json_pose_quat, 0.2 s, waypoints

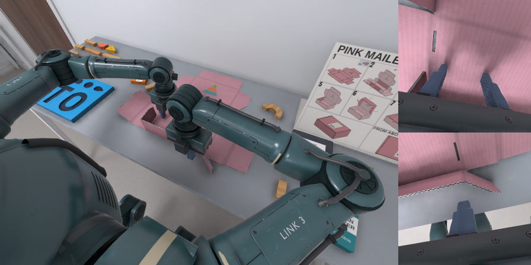R 340 -106 838, 0 -1 -100, -2 -100 1, 0. L 474 61 782, -1 0 -100, -2 -100 0, 60. Base. Camera 114 -257 1303, 53 29 -80, 46 -89 -1
{"right": {"position": [0.340, -0.106, 0.838], "rotation": [0.006, 1.000, -0.009, 0.002], "gripper": 0.000}, "left": {"position": [0.474, 0.061, 0.782], "rotation": [0.000, 1.000, -0.009, -0.003], "gripper": 0.060}, "base": [0.000, 0.000, 0.000]}

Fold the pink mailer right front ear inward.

{"right": {"position": [0.342, -0.111, 0.803], "rotation": [0.009, 1.000, -0.005, 0.001], "gripper": 0.001}, "left": {"rotation": [0.001, 1.000, -0.005, -0.003]}}
